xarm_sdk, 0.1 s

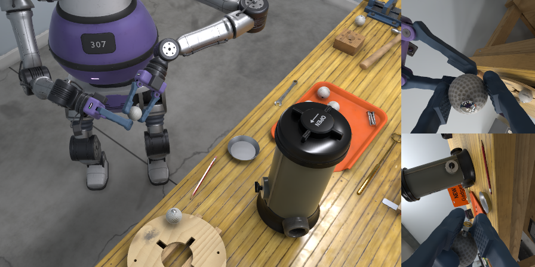R 574 100 126, 45 87 -22, -54 7 -84, 10. L 549 125 143, 71 -50 -49, 5 73 -68, 38. Camera 1415 199 1059, -64 9 -76, 11 99 2
right.set_servo_cartesian([573.7, 100.0, 126.5, -104.7, 29.9, -34.8])
right.set_gripper_position(86)
left.set_servo_cartesian([549.3, 124.7, 143.3, -125.7, 33.0, -146.7])
left.set_gripper_position(325)

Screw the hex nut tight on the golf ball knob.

right.set_servo_cartesian([573.8, 99.9, 126.6, -105.1, 30.0, -34.8])
right.set_gripper_position(0)
left.set_servo_cartesian([549.3, 124.7, 144.5, -138.1, 48.6, -165.5])
left.set_gripper_position(4)
